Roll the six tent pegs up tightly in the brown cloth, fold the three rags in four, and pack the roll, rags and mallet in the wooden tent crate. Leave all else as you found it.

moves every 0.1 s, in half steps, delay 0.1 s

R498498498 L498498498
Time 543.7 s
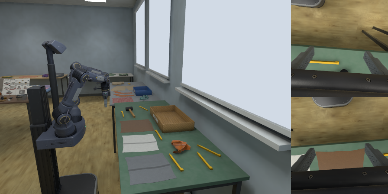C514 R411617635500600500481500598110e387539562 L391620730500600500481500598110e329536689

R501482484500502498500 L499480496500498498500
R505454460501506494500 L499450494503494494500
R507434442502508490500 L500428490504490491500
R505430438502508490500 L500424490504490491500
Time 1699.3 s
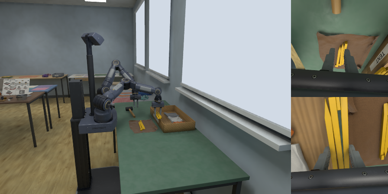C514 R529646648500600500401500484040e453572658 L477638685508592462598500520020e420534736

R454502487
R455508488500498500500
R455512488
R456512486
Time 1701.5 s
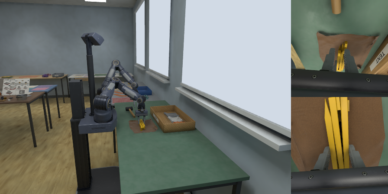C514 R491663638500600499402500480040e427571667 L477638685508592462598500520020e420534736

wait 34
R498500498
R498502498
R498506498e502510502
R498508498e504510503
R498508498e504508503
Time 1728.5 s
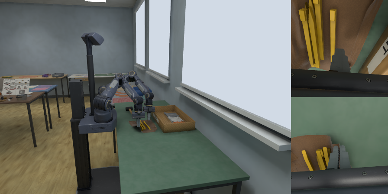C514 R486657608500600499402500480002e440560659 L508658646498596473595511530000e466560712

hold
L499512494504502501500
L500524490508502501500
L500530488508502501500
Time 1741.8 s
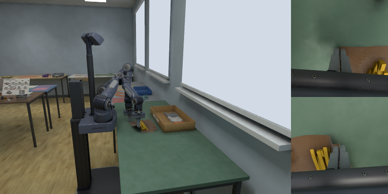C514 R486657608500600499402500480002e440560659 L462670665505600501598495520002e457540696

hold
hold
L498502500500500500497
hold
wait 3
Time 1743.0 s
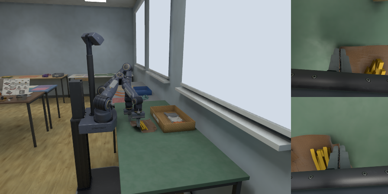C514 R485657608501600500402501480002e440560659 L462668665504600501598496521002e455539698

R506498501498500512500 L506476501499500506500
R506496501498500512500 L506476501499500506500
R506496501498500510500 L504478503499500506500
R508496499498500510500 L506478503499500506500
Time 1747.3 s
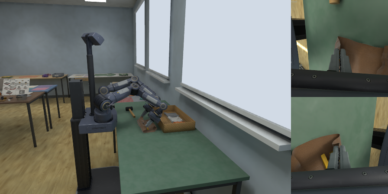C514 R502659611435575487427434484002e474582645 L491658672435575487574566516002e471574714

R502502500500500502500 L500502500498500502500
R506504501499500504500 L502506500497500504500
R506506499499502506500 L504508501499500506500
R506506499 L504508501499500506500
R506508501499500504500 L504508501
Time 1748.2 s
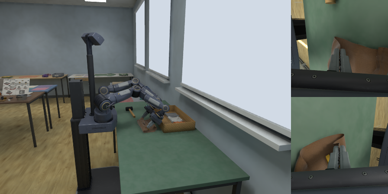C514 R505662612431571486430430486002e478586642 L493661673431571486570570515002e473580713

R504510501497500504500 L500512500499500506500
hold
hold
R498502498499500506500 L494504499496502509500
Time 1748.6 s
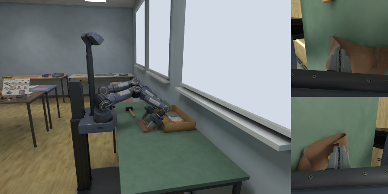C514 R506663612432572486430430486002e479588641 L494663673433573486571568516002e473580712

hold
L494504499
hold
hold
R498502498500502498500 L494504499497502504500
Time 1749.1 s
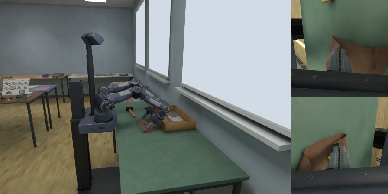C514 R507663612431571486430430485002e479588641 L494663673433573486571569515002e473580712

R498502498501502492500 L492506499498502500500
R498500500502500488500 L494506497499502496500
R498498500503500486500 L494502497499500492500
R498500500503500486500 L496500499500500488500
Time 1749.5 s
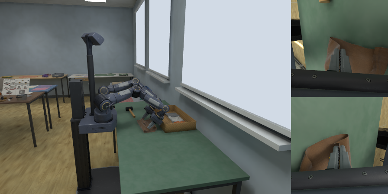C514 R507664612436575487426434485002e478586642 L493664673435574487573567514002e473580713

R498500498502500488500 L498500500502500488500
R500500500501500492500
R500500500
L498498500500500498500
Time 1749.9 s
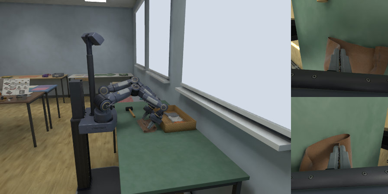C514 R507664612441580488422440484002e475583644 L493664673439578487577562515002e472576714

L498498500
hold
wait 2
R498500500500500500510 L498502500500500500510
R498502500500500500512 L498504500500500500512
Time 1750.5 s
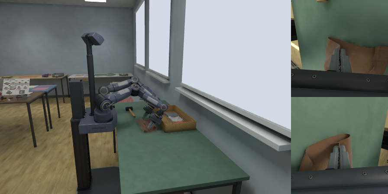C514 R507664612441580488422440484002e475583644 L493664673440579487577561515002e471576714

R498504500
R500502498 L500502498
R500500498 L502500498
R502498500 L502498500
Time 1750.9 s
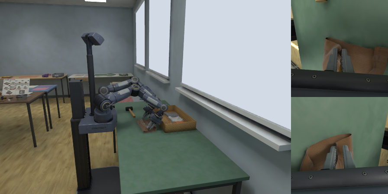C514 R507665612441580488422440484014e475584644 L493665673440579487577561515014e472576714

R504494501 L504494501
R510490502500500498500 L510488502
R514484503501500492500 L514484503501500494500
R514480503503500486503 L514482503503500486503
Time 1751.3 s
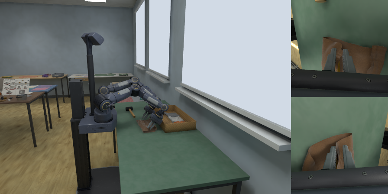C514 R509664613441580488422440484014e476584644 L495664673440579487577562515014e472577713

R512476502503500482500e481480513 L512476502504500480500
R508478501503500482500 L508476501506500481500
R506484501503500486500 L504484501
L500494498501500496500
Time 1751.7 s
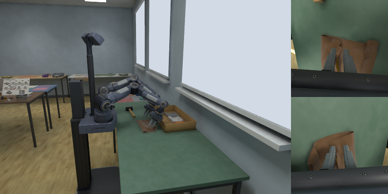C514 R511659613451586490415450483017e473579646 L498660674450586489584551516017e469569715

L500500498
hold
hold
hold
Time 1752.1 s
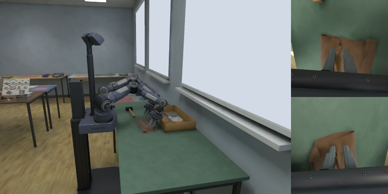C514 R512659613453588490414452483017e472578646 L498659674451587489585550516017e469569715

R502490500502498490503 L502488500502500488503
R506480501506498479506 L508478501506500477506
R506472501507498473500 L510470502507498473500
R506472501505500472509 L510472502507498473509
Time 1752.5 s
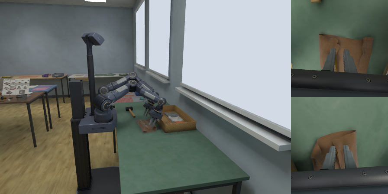C514 R513656614462592492410461481017e469575648 L500656674461592492590540518017e466564715

R509474504505500472500 L514474503507500473500
R509478504505500474500 L513476504507500473500
R511480504507500475500 L511478504505500472500
R511480504507500475504 L512478502505500472504
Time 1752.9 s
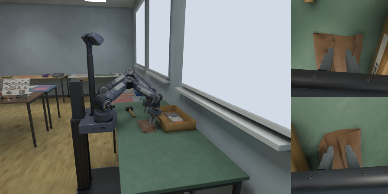C514 R515651614481598496404480480026e462567650 L503651675480598496596520520026e461554716

R511478504505500472500 L512478502505500472500e475468504
R509480504505500474500 L511480504505500474500
R506488503503500484500 L506488503503500482500
hold
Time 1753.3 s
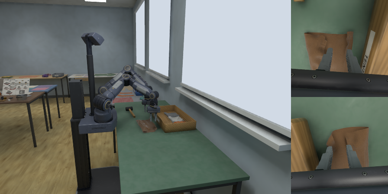C514 R518647616499600500402499480030e455561652 L505647676499600499598501520030e455546717

L500498498
hold
R496498499
hold
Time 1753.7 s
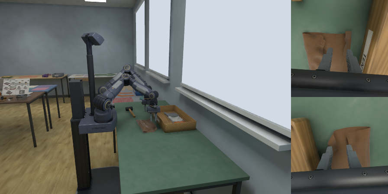C514 R518647616500600500402500480030e455561652 L506647676500600500598500520030e454545716

R499508504500498498500 L502510498
R504528511501494494500 L510530500
R507544518501490492497 L516544499502500500497
R507546520503490492500 L516546499
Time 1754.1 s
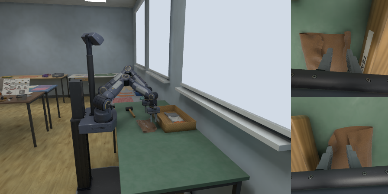C514 R519651617502600500403502477030e454562653 L507651676500600500598500520030e456547716

R505544517503492492500e504526509 L515544497
R505544515503492492500 L513546498
R504548513501494494500 L508548499
R501548504 L504548499
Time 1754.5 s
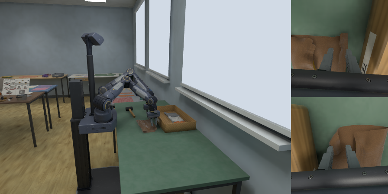C514 R520661621507600502405507471027e455567655 L510662676500600500598500520027e461554714

R498538500 L498538500
L498516498
R498502500
R498498500
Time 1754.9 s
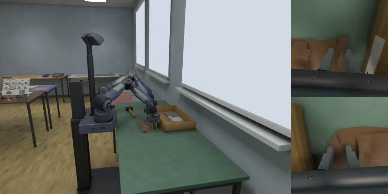C514 R520668622508600502405508470027e457571655 L511668676500600501598500520027e465558713

L498498500
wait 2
R500502498 L498502500
R500504498 L498504500
R498506498 L500506500
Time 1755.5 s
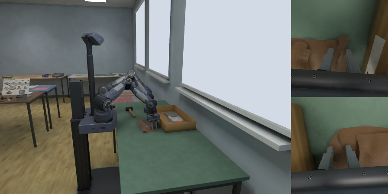C514 R521668622508600502405508470027e457571655 L511668676500600501598500520027e465558713

R498506500 L500506498498500500500
R498506500 L498506498
R500506500 L498504500
L498502500
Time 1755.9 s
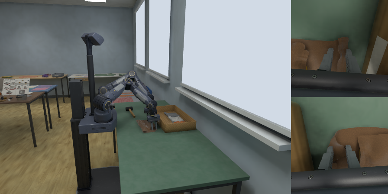C514 R521670622508600502405508470027e458572655 L511670676500600500598500520027e465559713

R498500498
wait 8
R498500500
R498502500 L498500498
L498502498
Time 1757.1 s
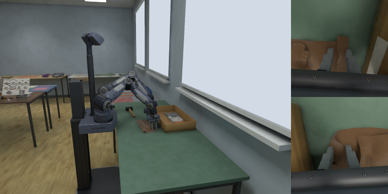C514 R521670622508600502405508470027e458572655 L511670676500600500598500520027e465559713

R498504498502498500495 L498502500500498500495
L498502500
R498502498500500500500 L498502500500500500500
hold
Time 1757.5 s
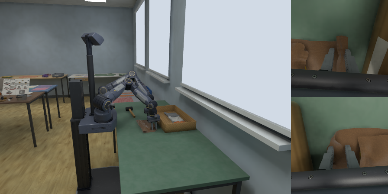C514 R521670622507600503405508470022e459572655 L511670676500600499598500521022e465560713

hold
hold
R500502500500500498496 L498502500500500500496
R502500500 L500502500
R504500501500500500496 L502502500500500500496
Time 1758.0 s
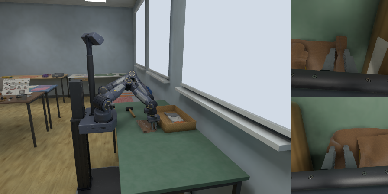C514 R521670622508600503405508470018e458572655 L511670676500600499598500521018e465560713

R504502501 L502502500
R504502501500500500496 L502502500500500500496
L502502500
R504500499500500498497 L502502500500500500497
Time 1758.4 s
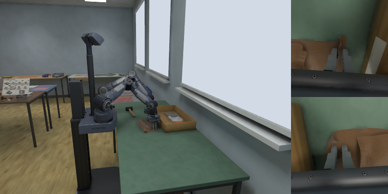C514 R522670622507600502405508470011e459572655 L512670676500600499598500521011e465560713

R504500499 L502502500
R504500501500500500497 L502502500500500502497
R504500501 L502502500
R504500501 L504502499500500500500
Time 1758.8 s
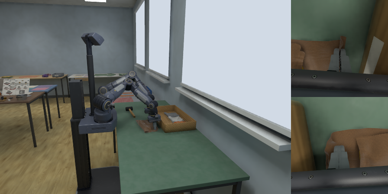C514 R522670622507600502405508470000e459573655 L513670676500600499598500521002e466561713

R504502501 L504502499
hold
R502500500 L502500500
R504500501 L502502500
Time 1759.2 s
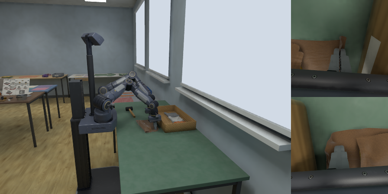C514 R523670622507600502405508470000e460573654 L514670676500600499598500521002e466561713

R502502500
hold
hold
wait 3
R498494498 L498500500
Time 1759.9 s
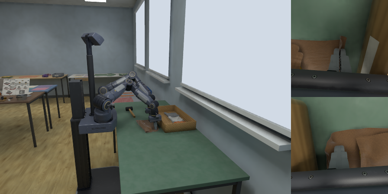C514 R524670623507600502405508470000e460573654 L514670676500600499598500521002e466561713

R498486498500500498512 L498498500
R499476496
R499472494500500500526 L498496498
R500472490
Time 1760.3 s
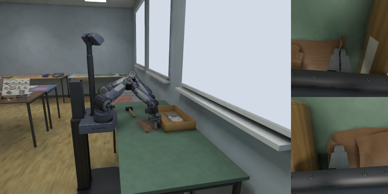C514 R524667622508600502405508470000e459571654 L514670676500600499598500521002e466561713

R502474490500500500530
R500482490
R499490492
R499496494
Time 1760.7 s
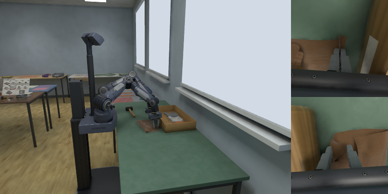C514 R524663620508600502405508470032e459568653 L514670676500600499598500521002e466561713

hold
hold
hold
R498498512500500500503
R497496526502500500505
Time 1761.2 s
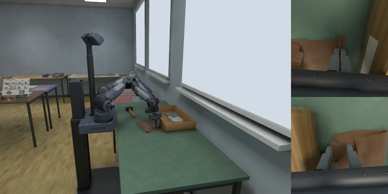C514 R524663620508600502405508470032e459568653 L514670676500600499598500521002e466561713

R496496532
R496496532500500500507
R496496532
R497500528500502500500
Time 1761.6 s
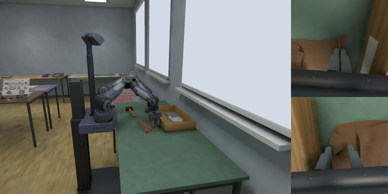C514 R524662626507600503405508470039e456568655 L514670676500600499598500521002e466561713

R497512518
R497522508
R498528502
R498528500
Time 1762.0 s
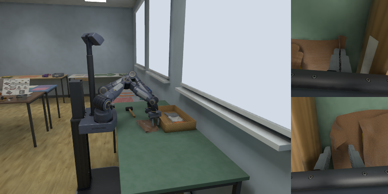C514 R524664630507600503405508470039e455570656 L514670676500600499598500521002e466561713

R498518500
hold
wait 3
R500498500500500500494
R502498500500500500488
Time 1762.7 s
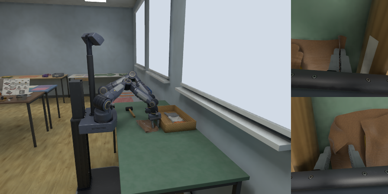C514 R524668631507600503405508470039e456572656 L514670676500600499598500521002e466561713

R504500501
R504500499500500500482
hold
R502498500500500498492
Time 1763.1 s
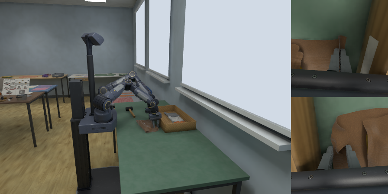C514 R525668631507600503405508470021e457573656 L514670676500600499598500521002e466561713

R502498500
R502500500500500500496
R504500501
R504498501500500500497e506512501
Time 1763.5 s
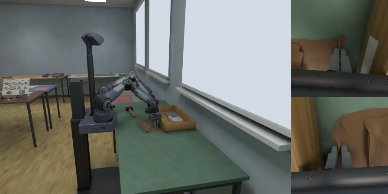C514 R526668631508600503405508470008e457573656 L514670676500600499598500521002e466561713

R502498500
R502500500500500500505
hold
hold
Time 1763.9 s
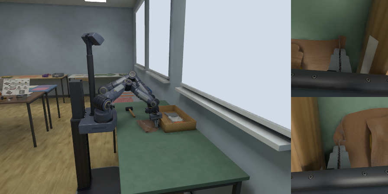C514 R527668632508600502405508470002e457574656 L514670676500600499598500521002e466561713

hold
R498498500500500500495
hold
hold
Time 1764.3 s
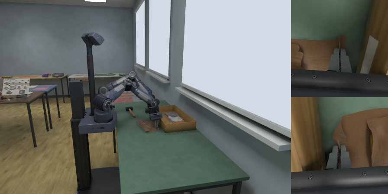C514 R527668632507600502405508471005e457574656 L514670676500600499598500521002e466561713

hold
hold
hold
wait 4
R501492496 L500490500503496496500
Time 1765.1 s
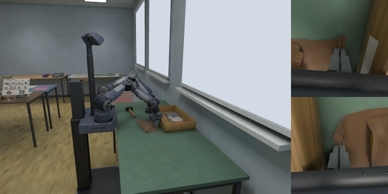C514 R527668632507600502405508471002e457574656 L514670676500600499598500521002e466561713

R503484492500504502500 L500482500503494494500
R504480491 L498478500503492492500
R504480491499504504500 L498478500503492492500
R501478492 L498476498503494494500
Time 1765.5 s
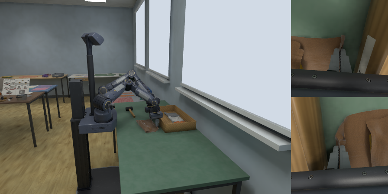C514 R528666630506600502404506472002e458573656 L514667677504600501597496525002e465558712

R499480492500500500500 L494478497501496496500
R498480491501498496500 L492478497500496498500
R498480491501496496500 L492478497500496498500
R498480491500496498500 L494480497500496498500
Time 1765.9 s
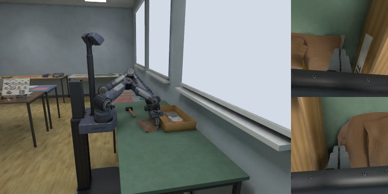C514 R528661629507600502404507472002e458571655 L513662676506600502596493528002e462553711

R498480491502496498500 L492480497501498496500
R495480493 L489482496
R489482492501498496500 L487482496502498498500
R487484492 L485484495502498498500
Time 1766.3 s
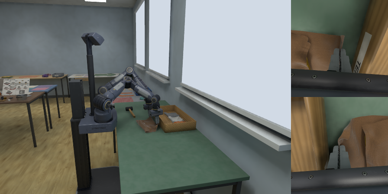C514 R527658628508600503405509470002e457567654 L512658676508600503595491530002e460550711

R487484494500498498500 L485484495501498496500
R487482494500498498500 L486482497
R487482494501498496500 L484484497500498498500
R489484492 L487482496
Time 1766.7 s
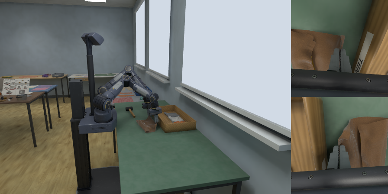C514 R525654626510599504406511469002e454564654 L509655675510599504595489531002e457546710

R489484492500500498500 L487484496502498498500
R493490495500500498500 L491490496
R496496497 L494496499
hold
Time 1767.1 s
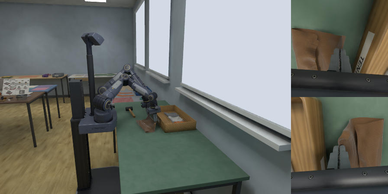C514 R523652625512599504406512468002e452561654 L507653674511599505594488532002e455543710

hold
hold
R494496497500498500500 L492494497500500498500
R491494494 L489490496500498498500
R489492494500496498500 L487486494500496498500
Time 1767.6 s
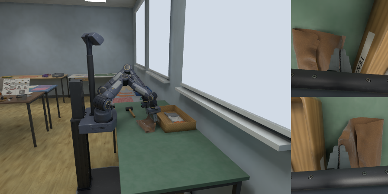C514 R523652625511599504406512468002e452561654 L506652674512599504594487532002e455542710

R489494494 L485486493500496498500
R489494496500496498500 L485488495
R489494494500496498500 L485488495500498498500
R489494494500496498500 L485486493500496498500
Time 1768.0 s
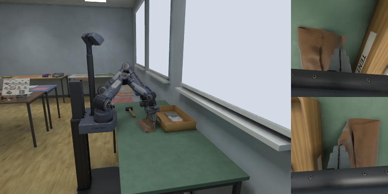C514 R521650624513599505407514465002e450559654 L504650673513599505593486534002e452540709

R489494494 L487486494500496498500
R489494494500498498500e491500504 L485488493
R489494496500496498500 L485488495500496498500
R489496496500496498500 L485490495
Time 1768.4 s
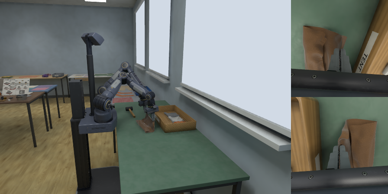C514 R519649623514599506408515463002e449558654 L501647672514599505592485536002e450537708

R489496494501498496500 L483492493502498498500
R489496494 L483494491502498498500
R489496494500498498500 L483494493503498496500
R489496496500498498500 L485494493501498496500
